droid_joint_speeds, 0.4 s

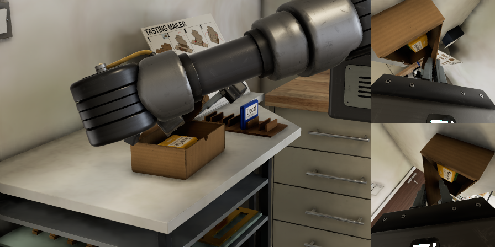R joints 85 40 -108 117 -13 -21 31, 546 -53 1030, 44 72 -53, -70 -9 -71, 29. L joints 68 52 -88 120 -16 -16 24, 535 105 1039, 47 -77 -43, 71 3 71, 7. Torso joints 802. Camera -226 1183 1403, 52 -81 -28, -84 -54 -3

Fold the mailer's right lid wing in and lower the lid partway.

[-0.01, 0.00, 0.00, 0.01, 0.02, -0.01, -0.01, 0.45, 0.00, 0.00, 0.00, 0.00, 0.00, 0.00, 0.00, 1.00, 0.000]
